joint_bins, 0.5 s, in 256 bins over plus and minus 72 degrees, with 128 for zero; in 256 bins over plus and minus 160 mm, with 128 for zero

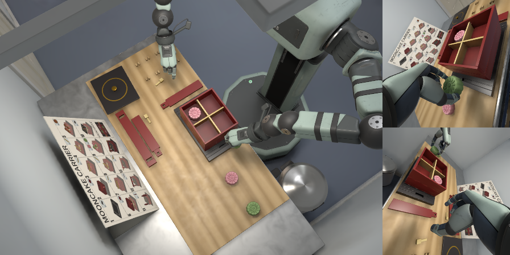R joints 130 67 45 122 39 -7 -86, 441 -220 176, 0 0 -100, 62 78 0, 36, tips 12 6 104, 13 73 105, 5 36 62, -9 34 55. L joints 116 45 50 122 31 15 -61, 461 124 133, 0 1 -100, -76 65 0, 25, tips 13 -13 104, 13 -65 106, 5 -37 56, -8 -35 49. Torso joints 815. Base. Camera 806 310 1351, -21 -26 -94, -72 69 -3

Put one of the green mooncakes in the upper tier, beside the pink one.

128 128 128 128 128 128 128 115 128 128 128 128 128 128 128 128 128 128 128 128 131 105 141 107 130 103 126 33 128 127 128 128 129 128 128 128 128 128 128 128 129 128 128 128
